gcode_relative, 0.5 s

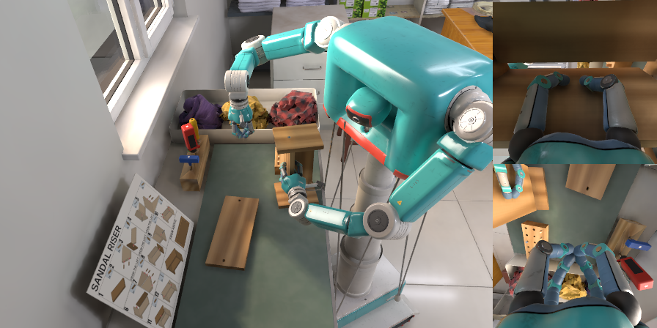R 369 -302 270, -1 0 -100, 44 -90 -1, 6, tips 0 -12 120, 7 0 119, 0 8 119, -7 0 118. L 254 -182 160, -31 -95 0, -67 21 -71, 19, tips 0 19 122, 19 0 122, 0 -14 122, -13 0 122. Base. Camera 755 663 1090, -27 -68 -68, -90 43 -7

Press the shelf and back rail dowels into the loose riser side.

T1 G91 G1 X-13.5 Y20.1 Z65.0 A7.1 B4.3 C25.3 S18.1
T1 M100 (thumb) 0.0 -4.5 3.7
T1 M100 (index) 9.3 0.0 5.4
T1 M100 (middle) 0.0 9.3 5.1
T1 M100 (ring) -8.3 0.0 5.7
T2 G91 G1 X0.0 Y0.0 Z0.0 A0.0 B0.0 C0.0 S3.7
